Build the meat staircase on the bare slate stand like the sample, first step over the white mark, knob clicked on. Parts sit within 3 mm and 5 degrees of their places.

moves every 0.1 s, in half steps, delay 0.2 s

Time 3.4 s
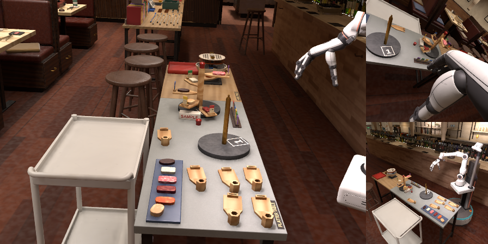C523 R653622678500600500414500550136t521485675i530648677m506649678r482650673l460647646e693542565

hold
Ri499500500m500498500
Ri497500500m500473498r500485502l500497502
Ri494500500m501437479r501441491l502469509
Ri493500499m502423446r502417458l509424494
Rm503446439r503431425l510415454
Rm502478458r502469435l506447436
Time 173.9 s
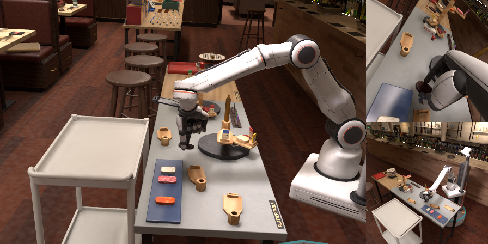C523 R512673613499600499528501596017t521540676i522595678m509563592r485560581l469559574e605572588

R539474532500536497500
R537476531501536498500
R535478530501538498500
R535480530500538497500
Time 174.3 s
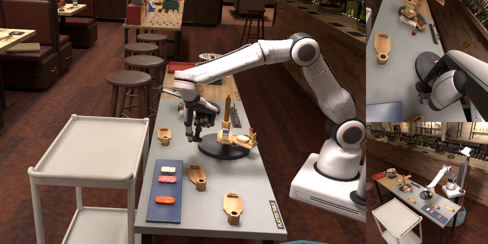C523 R522667620499600499556501583017t521540676i522595678m509563592r485560581l469559574e607571592

R535482527500536497500
R534482524501536498500
R534484521501536498500
R535486520500536497500
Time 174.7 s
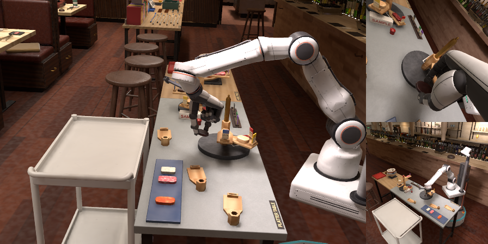C523 R529663626499600500577501564017t521540676i522595678m509563592r485560581l469559574e607571596

R535488517498536499500
R534490514500536500500
R536490511501536498500
R537492506500536497500
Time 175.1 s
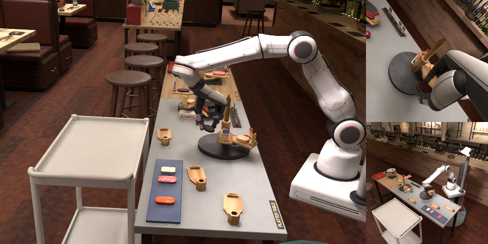C523 R535661629499600500590501543017t521540676i522595678m509563592r485560581l469559574e607571599

R536496501498536499500
R538500498498536499500t501506499
R539502493498534499500
R540506489500534500500
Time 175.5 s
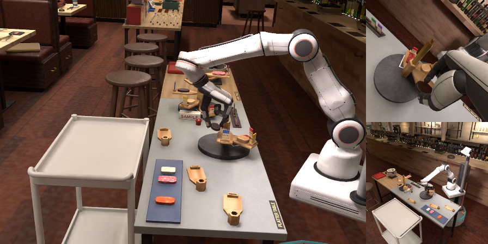C523 R542659630499600500599501517017t521540676i522595678m509563592r485560581l469559574e609570602

R532510489500526500500
R524512490498518499500
R513508495
hold
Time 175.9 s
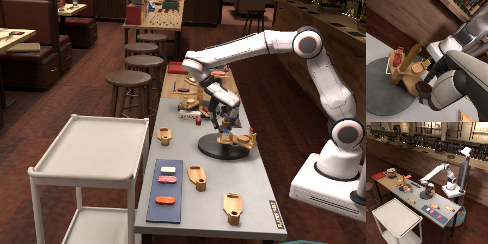C523 R550661628499600500600501493017t522540676i522595678m509563592r485560581l469559574e613568603

hold
R503506502503500500500
R507512505504500501500
R505514503504500501500
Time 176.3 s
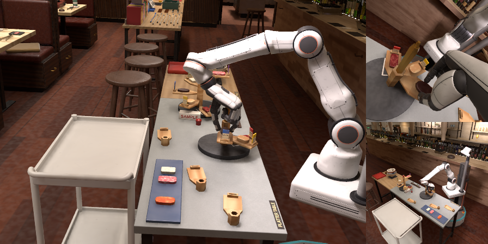C523 R551662628500600500599500489017t522540676i522595678m509563592r485560581l469559574e614567604

R503512502t501505499i500496499
R503510500t500502500i500499500
Rt500499500i500501500
Rt500499500i500501500
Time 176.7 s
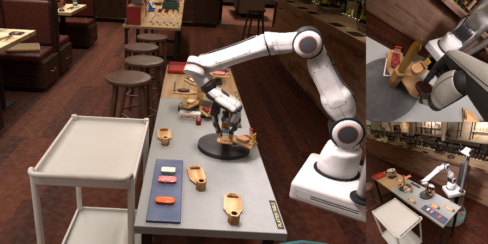C523 R552666628500600503599501489017t522540676i522595678m509563592r485560581l469559574e613568604

Rt500498500i500502500
Rt500498500i500502500
Rt500494500i500505500m500500502r500499502l500499502
Ri500504500m500499507l501498505
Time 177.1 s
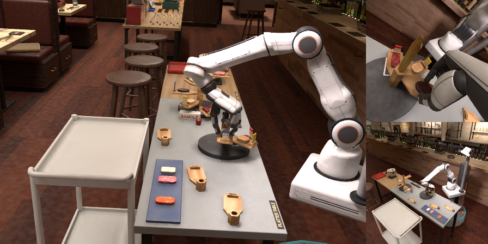C523 R552666628500600503599501489020t522538677i522597678m509563592r485560581l469559574e613568604

Ri500502500m500500509r500498509l500499505
Rm500500509l500501504
Rm499500506r500499506l500500504
Rm499500503r500500503
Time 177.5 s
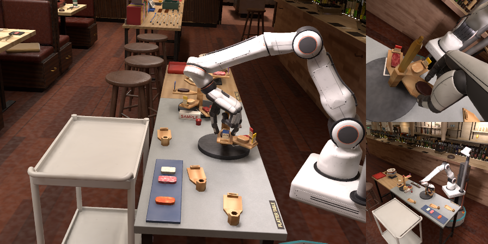C523 R552666628500600503599501489027t521533677i522601678m509562598r486558585l469557578e613568604

Rm500500503r500500503
Rm500500502l501499502
R503480500
R501458498t500501500i500499500r500500501
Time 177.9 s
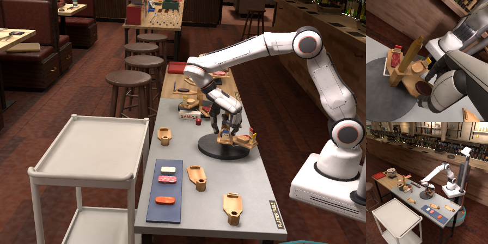C523 R552666628500600503599501489028t521532677i522601678m509562604r486557592l469557582e613568604

R492438480503494500500l501499501
R481430457508486499500
R470444431513480499500
R464464412517474500500
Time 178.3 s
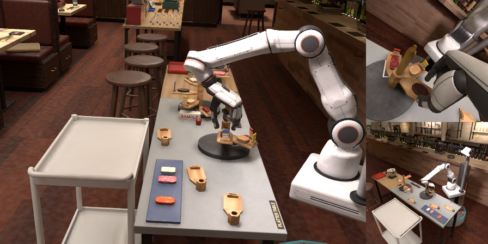C523 R551658627499600503600501491027t521533677i522601678m509562605r486557594l469556584e615566602

R467494404520470499500
R470518403519468501500
R473536410518468503500
R475546410518466505500
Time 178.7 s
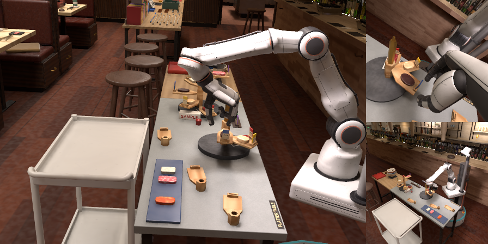C523 R543650610498599515600501509026t522533677i522601678m509562605r486557594l470555584e613567593

R477554411517468507500
R477556411516468509500
R475556410516468509500
R474556408515468510500
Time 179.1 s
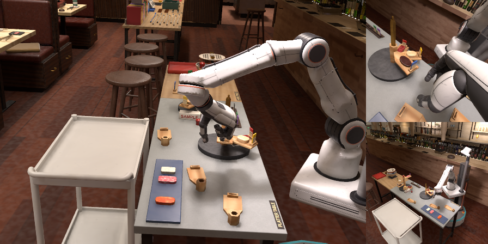C523 R537660591490596528594500533026t522533677i522601678m509562605r486557594l470555584e609570581

R472552414512470511500
R475548421509474509500
R481540443505482506500
R490532466504488505500
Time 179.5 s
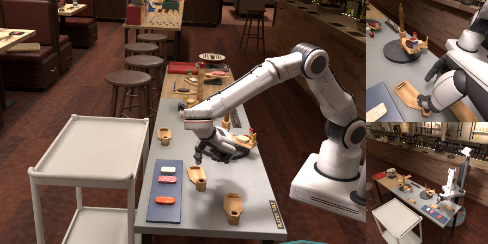C523 R530672572477590536584500554026t522533677i522601678m509562605r486557594l470555584e605577568

R496518488
hold
R502500501
hold
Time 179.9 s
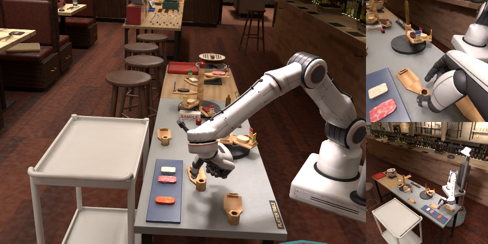C523 R527679563471588538579499561026t522533677i522601678m509562605r486557594l470555584e603582561

hold
R500512503
R499532504499500502500
R502538504
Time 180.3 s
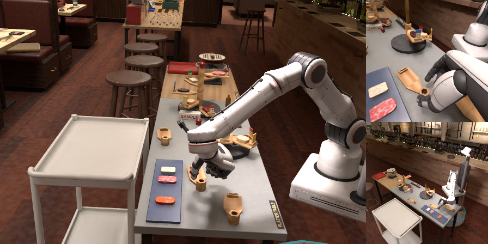C523 R527679563471588537579500562026t522533677i522601678m509562605r486557594l470555584e603582561

R503532502t500501500i500497500
R502522501t500505500i500494500
R502516501i500494500
Rt500504500i500494499
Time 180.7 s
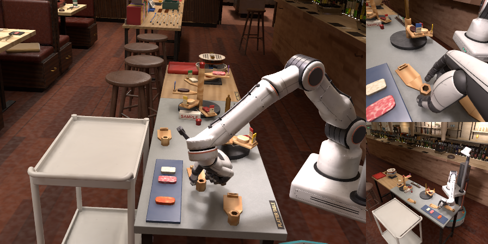C523 R526686563471588537579500561026t522533677i522600678m509562605r486557594l470555584e601584561

Rt500504500i500494499
Rt500504500i500494500
Rt499504500i499496500
Rt500502499i500499499
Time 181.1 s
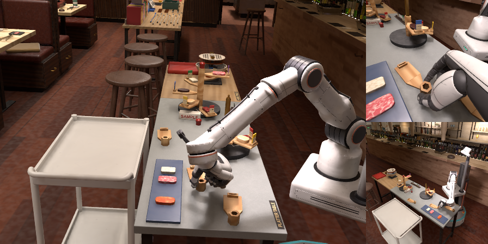C523 R526689563471588537579501561016t522539677i522592678m509562605r486557594l470555584e601584560

Rt500512497i501489496m500500497r500500497l500500498
Rt502522493i503479493m500499495r500500496l501500496
Rt503526492i504475492m500500495r500500496l501501496
Rm500500495r500500496l501501496
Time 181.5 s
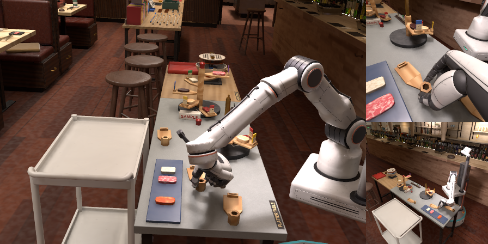C523 R526689563471588537579501562013t521542676i522590677m509562604r486557593l470556583e601584560

Rm500500496r500500496l501501497
Rm500500496r500501496l501501497
R502486504500498500500m500500496r500501496l500501497
R505468511500494500500m500500496r500501496l500501497
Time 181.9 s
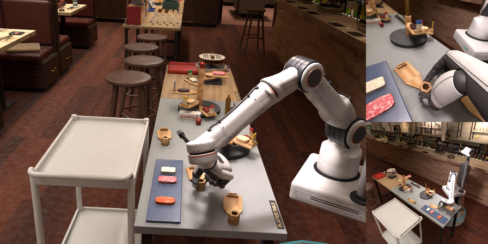C523 R526689563471588537579501562012t521542676i523589677m509562598r486557587l470557578e601584560

R508452527500484500500m500500496r500501496l500501497
R511444547500472500500m500500496r500501496l500501497
R512440560500466500500
R512442562500464500500t503525492m500502498r499502498
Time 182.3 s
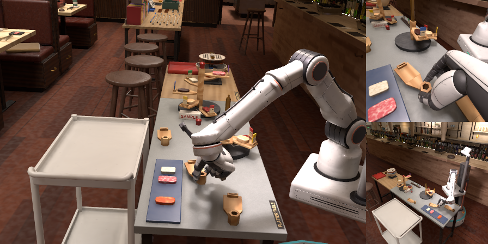C523 R527682568467588534573501569012t521542676i523589677m509562592r486558582l470558574e605579563

R510442566500464500500
R508440569502464501500
R505440569503464500500m500500499r500502499
R506440572503462500500
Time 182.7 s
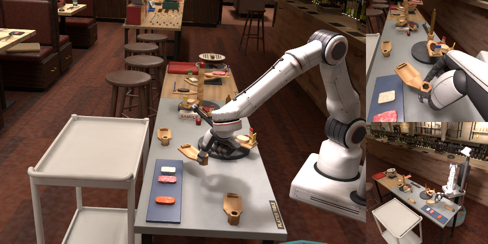C523 R528669581459588522551502586012t522543676i523589678m509564590r486560580l469559573e620565574

R506438575502464501500
R506438575502464501500
R504438574502464501500
R507436578502464501500
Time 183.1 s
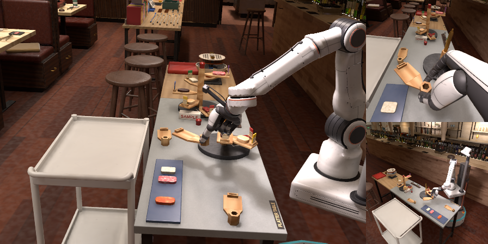C523 R529656596454588510524502597012t522543676i523589678m509564589r486561580l469559572e639557586

R510438580502466501500
R512438581502464501500
R516438582503464502500
R522440581503464502500
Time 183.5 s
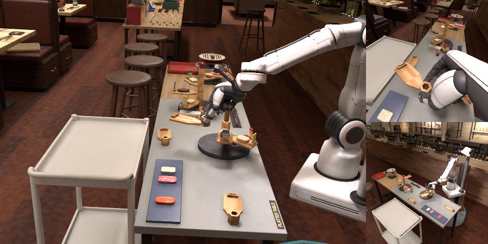C523 R530643612454588497496502600012t522543676i523589678m509564589r486561580l469559572e660554593

R524448573502468501500
R525454566502472501500
R524462556502476501500
R526466550500478503500
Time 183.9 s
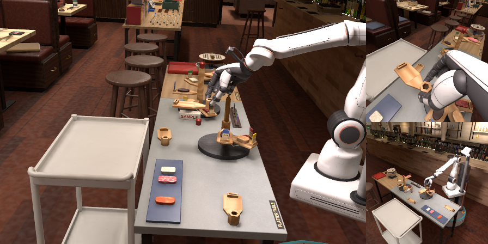C523 R535631629457589484467501594012t522543676i523589678m509564589r486561580l469559572e677556589

R525472544500480503500
R525476542502480501500
R527480538502482501500
R530482538502482501500
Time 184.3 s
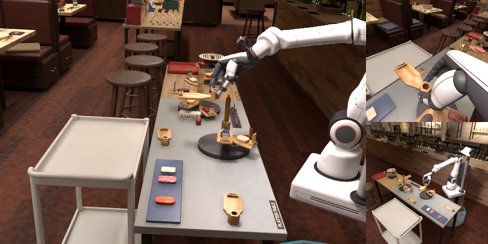C523 R540626637459588477453501588012t522543676i523589678m509564589r486561579l469559572e680557584

R531482539502480501500
R531482539502478501500
R535486541502478501500
R538488544500476500500
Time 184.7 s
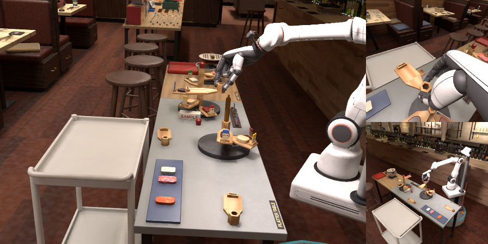C523 R546622645462588472441500580012t522543676i523589678m509564589r486561579l469559572e678557580

R544494545500472500500
R548502546501470498500
R538512536500476500500
R524520522500484500500
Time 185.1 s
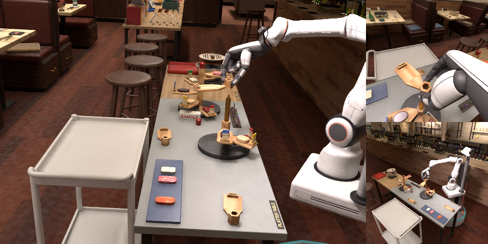C523 R555620654468588465426500567012t522543676i523589678m509564589r486561579l469559572e671556579

R511516508
hold
hold
hold
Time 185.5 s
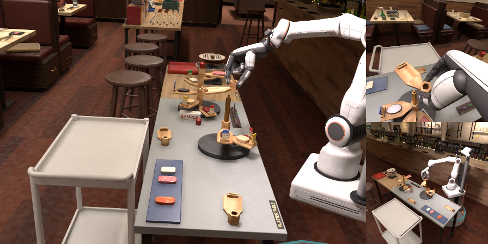C523 R560623658471588462420500560012t522543676i523589678m509564589r486561579l469559572e666555582

Rt504525492l500501500
R500500500
R494500488
R486502475499500502500
R481504467498502503500
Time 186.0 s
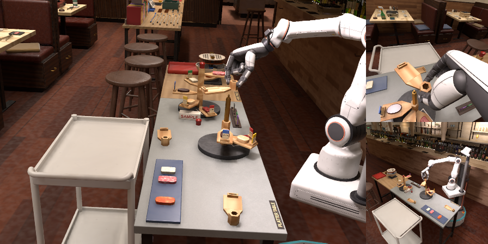C523 R559623657472588462420500560012t522543676i523590678m509564589r486561579l469560572e666555582

R481510467
R488518479499502502500
R495528489
R500532497
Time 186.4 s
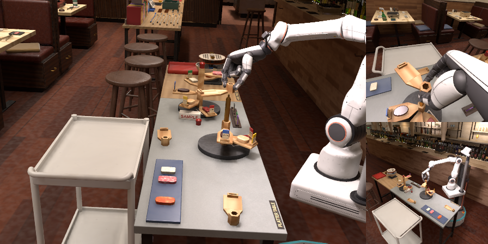C523 R556625651470587462420499560012t522543676i523590678m509564589r486561579l469560572e668556581

R500534500
R500550500
R501570498
R503584500
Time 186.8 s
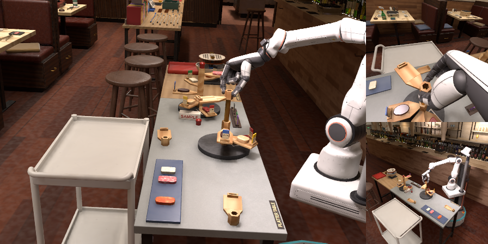C523 R555634650470587461421499561012t523543676i523590678m509564589r486561579l469560572e668555582

R503586500
R503572500
R503552500
R503528500
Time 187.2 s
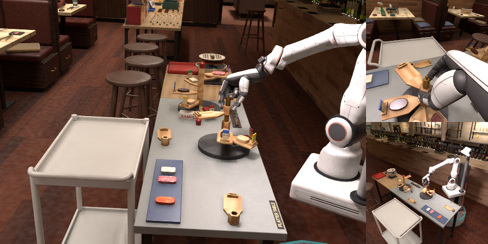C523 R555650650470587461420500560012t522543676i523590678m509564589r486561579l469560572e664555586

hold
hold
R502502501
R502504501500498500500
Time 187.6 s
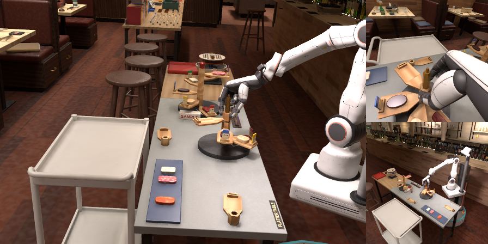C523 R555655650470587461421499561012t522543676i523590678m509564589r486561579l469560572e662554589

R502506501
R502506501t502518495i502481494
Rt501506498i501493498
R502502501t500499500i500501500
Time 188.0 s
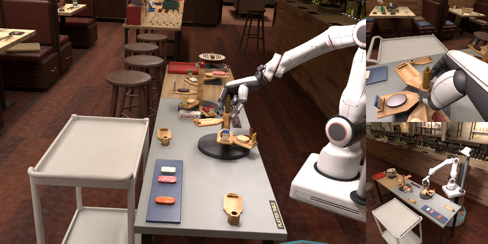C523 R555657650470587461420499560012t523543676i523590678m509564589r486561579l469560572e662554589

Ri500501500
Rt499499500i500502500
Rt499498500i500502500
Rt499494500i500506500m500499503r500499502l500499502
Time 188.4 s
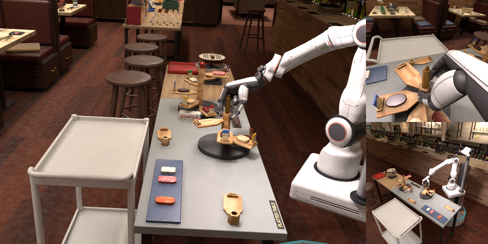C523 R555657650470587461420499560015t523541676i522592678m509564589r486561579l469560572e661554590

Rt499493500i499507500m500499508r500500505l500500504
Rm500497510r500497508l501498505
Rm500499510r500498504l501497508
Rm500500508r500496506
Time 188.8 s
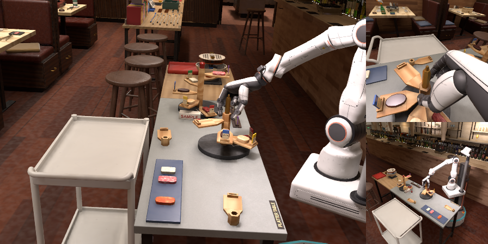C523 R555657650470587461420499560025t521534676i522599678m509562596r486560585l469559576e661554590

Rr500497505l500500502
R501500498t500500501m499501503l501500502
Rr500500503l501500502
Rr500501502
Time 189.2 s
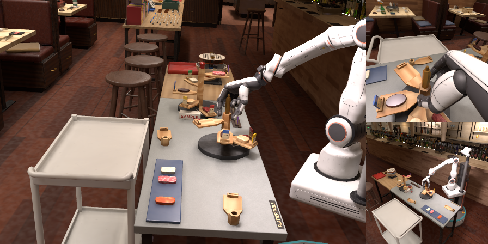C523 R555657650470587461420499560026t521533676i522600678m509561604r486556591l469557581e661554590

R500498500m500500501r500501502l500499502
hold
R505492506
R516480519l501500500
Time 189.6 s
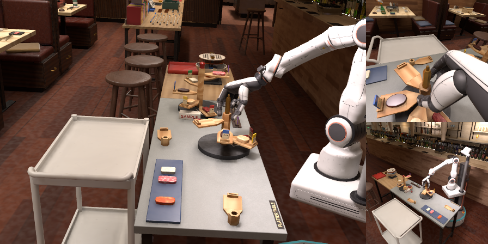C523 R555657650470587461420499560026t521533677i522600678m509562605r486557593l469556584e661554590

R524468529
R524466532
R522474535500496500500t500507500i500495500
R517488539502494497500t500512500i500490500
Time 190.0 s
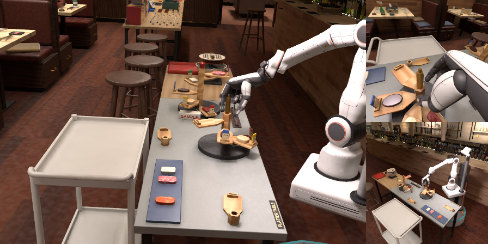C523 R558652655470587461420499560026t521533677i522600678m509562605r486557594l470556585e662554589

R513506551507488493500t500513500i500489500
R517520570513482492500t500505500i500489500
R520530587517478490500t500504500i500495500
R521534593518476488500t500502499i500498499
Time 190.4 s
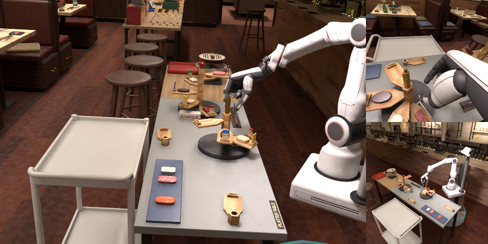C523 R562651665475589463416499554009t521545677i522590678m509562605r486557594l470556584e659554593

R520534590519476491500t500512497i501491497m500500498r500501497l500500498
R520534590520476492500t500504499i500496499m500500499r500501500l500499500
R521536588522476493500t501509498i502491498m500500497r500501498l500500498
R520536587522476493500t502514495i503486495m500500495r500500496l501501496
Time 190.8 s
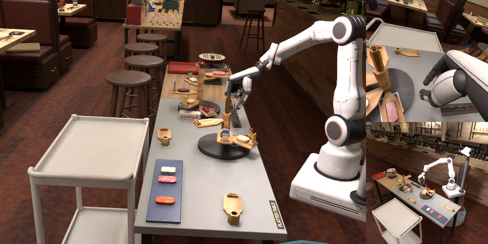C523 R568659686488595472407499538000t522552675i523582676m509562604r486557592l470556583e650556610

R521536588522476493500t500494502i499505502m500500502r500500501l500500501
R522536587522476496500m500500503
R522536584521478498500l500500503
R521534575519482497500m500500501
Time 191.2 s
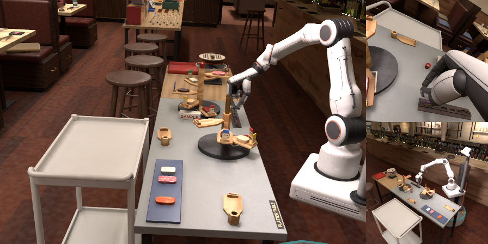C523 R572668706497599486402500519000t522554675i524579677m509562603r486557592l470555583e645562626

R518530561517486497500t500499500m500500501
R513522541512490501500
R506512519507494500500
R501504506
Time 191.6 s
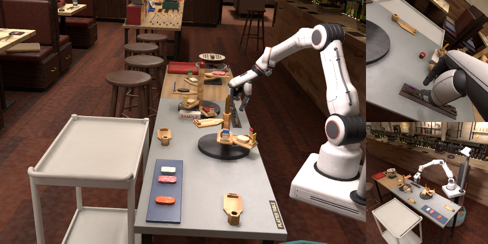C523 R577675723500600497400500506004t522548677i522585678m509562605r486558593l470556584e642569638

hold
hold
hold
hold
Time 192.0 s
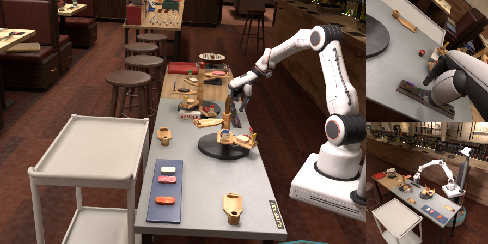C523 R577677725500600500400500504004t522548677i522585678m509562605r486558593l470556584e642570640

hold
R501496496
hold
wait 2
R501514498
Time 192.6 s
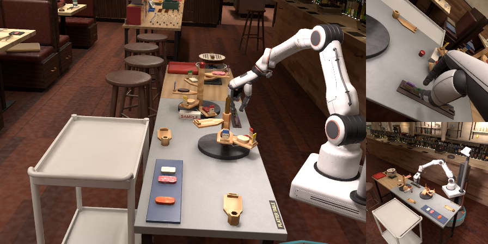C523 R577676724500600500400500504004t522548677i522585678m509562605r486558593l470556584e642570640

R501530498
R501534498
R501524498t500504500i500497500
R501516498t500506500i501495500
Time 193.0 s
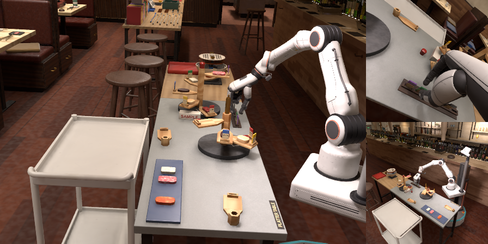C523 R577681724500600499400500504004t522548677i522585678m509562606r486558593l470556584e642571641

R501512498t500506500i501495500
Rt500506500i501495500
R501500498t499505500i500495500
Rt499505500i500495500
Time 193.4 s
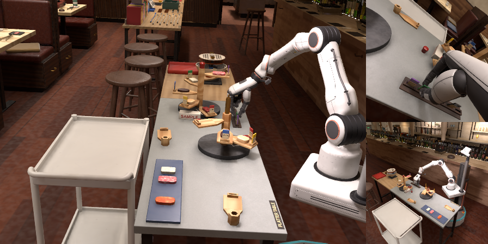C523 R577685724500600500400500504000t522554677i523580678m509562605r486558593l470556584e641572643

Rt500504498i500496498
Rt502511496i502489496m500500497r500500497l500500498
Rt503518493i503482493m500499495r500500496l501500496
Rt503520492i504480492r500500496l501501496
